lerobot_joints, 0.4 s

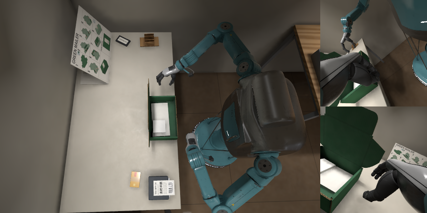R joints 47 76 -42 127 51 -45 60, 512 -269 127, 19 35 -92, 98 1 21, 52, tips 15 13 124, 21 80 125, 4 80 125. L joints 58 42 -45 126 83 -81 -18, 387 95 114, 0 -2 -100, -4 100 -2, 0, tips 15 -41 124, 22 -50 126, 4 -50 125. Torso joints 239. Base. Camera 590 247 1218, -4 -32 -95, -100 3 3
{"right_j1.pos": 46.7, "right_j2.pos": 76.3, "right_j3.pos": -42.5, "right_j4.pos": 126.5, "right_j5.pos": 50.7, "right_j6.pos": -45.2, "right_j7.pos": 60.0, "right_grip.pos": 54, "right_thumb_x.pos": 14.9, "right_thumb_y.pos": 13.3, "right_thumb_z.pos": 124.4, "right_index_x.pos": 20.9, "right_index_y.pos": 80.3, "right_index_z.pos": 125.2, "right_middle_x.pos": 3.8, "right_middle_y.pos": 80.2, "right_middle_z.pos": 125.2, "left_j1.pos": 57.9, "left_j2.pos": 41.8, "left_j3.pos": -45.4, "left_j4.pos": 126.3, "left_j5.pos": 83.2, "left_j6.pos": -80.8, "left_j7.pos": -18.2, "left_grip.pos": 0, "left_thumb_x.pos": 14.7, "left_thumb_y.pos": -40.8, "left_thumb_z.pos": 124.2, "left_index_x.pos": 21.7, "left_index_y.pos": -50.5, "left_index_z.pos": 125.6, "left_middle_x.pos": 4.2, "left_middle_y.pos": -49.6, "left_middle_z.pos": 125.2, "t1.pos": 238.9, "forward.pos": 0.0, "left.pos": 0.0, "turn_left.pos": 0.0}

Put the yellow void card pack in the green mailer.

{"right_j1.pos": 46.7, "right_j2.pos": 76.4, "right_j3.pos": -42.5, "right_j4.pos": 126.5, "right_j5.pos": 50.7, "right_j6.pos": -45.2, "right_j7.pos": 60.0, "right_grip.pos": 54, "right_thumb_x.pos": 14.9, "right_thumb_y.pos": 13.4, "right_thumb_z.pos": 124.4, "right_index_x.pos": 20.7, "right_index_y.pos": 80.0, "right_index_z.pos": 125.3, "right_middle_x.pos": 3.8, "right_middle_y.pos": 80.3, "right_middle_z.pos": 125.1, "left_j1.pos": 57.5, "left_j2.pos": 48.5, "left_j3.pos": -39.8, "left_j4.pos": 120.1, "left_j5.pos": 78.0, "left_j6.pos": -77.6, "left_j7.pos": -8.2, "left_grip.pos": 77, "left_thumb_x.pos": 15.0, "left_thumb_y.pos": 0.0, "left_thumb_z.pos": 124.8, "left_index_x.pos": 21.0, "left_index_y.pos": -94.9, "left_index_z.pos": 125.6, "left_middle_x.pos": 3.9, "left_middle_y.pos": -92.7, "left_middle_z.pos": 125.6, "t1.pos": 238.9, "forward.pos": 0.1, "left.pos": -0.1, "turn_left.pos": 0.0}
